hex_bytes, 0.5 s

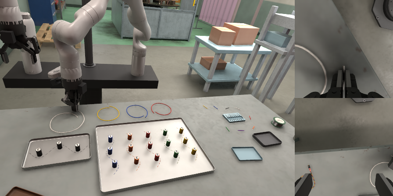R -445 325 674, 0 100 0, 98 0 19, 85. L -252 504 658, 0 100 0, 28 0 96, 2. Camera 529, 7 54 84, 99 -12 0

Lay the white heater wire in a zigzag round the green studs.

8008008008008008000037C37CB6E880C81A7C4FFF
